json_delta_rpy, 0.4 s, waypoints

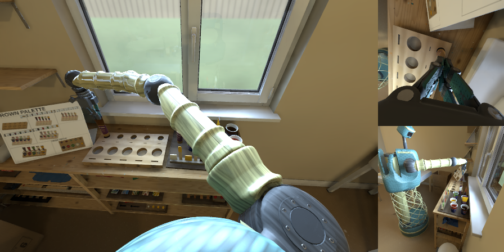R 998 -12 204, 0 -1 -100, 77 -64 0, 3. Base. Head -37 42. Camera 117 -50 741, 60 -44 -67, -60 -80 0

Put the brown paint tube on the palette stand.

{"arm": {"position": {"x": -0.4, "y": 1.7, "z": -27.7}, "grip": 0.00}, "base": {"forward": 0.3, "left": 0.0, "turn_left": 0.0}}
